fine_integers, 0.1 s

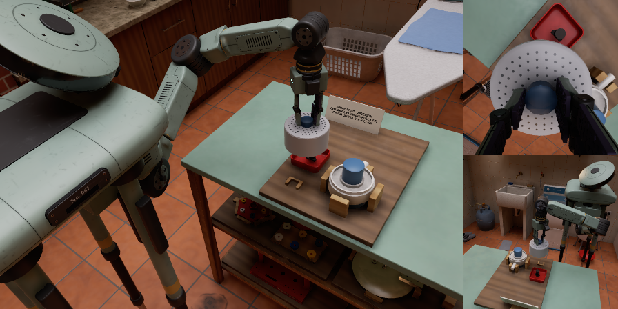R 581 -297 1074, -1 0 -100, 66 -75 -1, 34. Camera -187 -663 1696, 58 49 -66, 57 -81 -10
58149,-29743,107397,-29324,-11141,108,3409

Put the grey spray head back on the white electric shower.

58044,-35158,108997,-28981,-12183,21,1993
